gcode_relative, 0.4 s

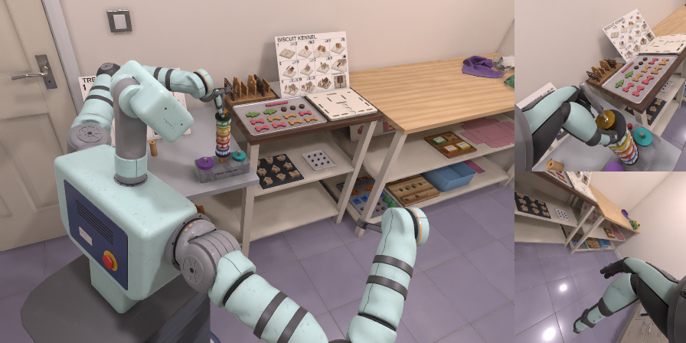R 430 -499 267, 0 0 -100, 100 0 0, 81, tips 13 -10 103, 18 89 104, 3 90 105. L 577 205 293, 27 -24 -93, -72 -70 -3, 27, tips 13 -12 104, 13 -67 106, 5 -37 62. Base. Camera -212 -526 942, 62 43 -65, 62 -78 8

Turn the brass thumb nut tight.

T1 G91 G1 X-0.2 Y0.3 Z0.2
T2 G91 G1 X-0.3 Y0.5 Z-0.5 A0.0 B0.0 C0.0 S20.6
T2 M100 (thumb) -0.3 -4.8 0.0
T2 M100 (index) 0.0 5.2 0.0
